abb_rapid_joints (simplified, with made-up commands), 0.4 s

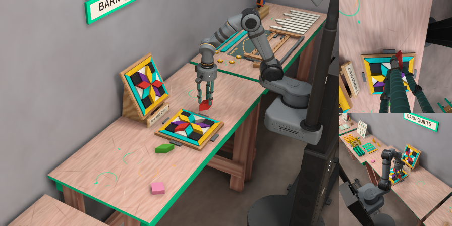R joints 10 -38 19 118 -14 51 63, 488 120 120, 0 -1 -100, -73 -68 1, 44. Torso joints 764. Base. Camera -423 1917 1377, 44 -70 -55, -85 -53 0
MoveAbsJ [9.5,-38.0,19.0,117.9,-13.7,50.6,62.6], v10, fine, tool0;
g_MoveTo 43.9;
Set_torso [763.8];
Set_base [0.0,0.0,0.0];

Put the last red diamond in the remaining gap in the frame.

MoveAbsJ [2.4,-37.4,24.3,112.8,-12.5,49.7,73.1], v200, fine, tool0;
g_MoveTo 38.5;
